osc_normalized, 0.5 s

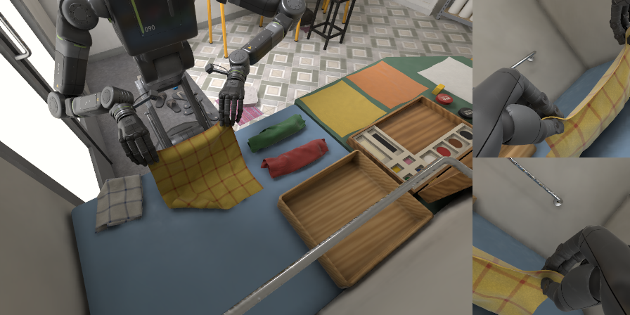R 501 -225 131, 67 0 -75, 75 0 67, 0, tips 15 42 122, 21 55 125, 4 54 124, -13 51 121, -27 53 110. L 485 18 131, 50 -45 -74, -56 49 -67, 0, tips 16 -41 126, 22 -53 126, 4 -49 125, -12 -47 121, -28 -49 109. Base. Camera 948 -206 663, -50 28 -82, 52 85 -2

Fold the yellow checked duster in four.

[0.138, -0.002, 0.178, -0.010, 0.017, 0.078, 1.00, 0.000, 0.000, 0.000, 0.000, 0.000, 0.000, 0.000, 0.000, 0.000, 0.000, 0.000, 0.000, 0.000, 0.000, 0.000, 0.090, -0.002, 0.176, 0.016, 0.012, 0.028, 0.99, 0.000, 0.000, 0.000, 0.000, 0.000, 0.000, 0.000, 0.000, 0.000, 0.000, 0.000, 0.000, 0.000, 0.000, 0.000, 0.000, 0.000, 0.000]
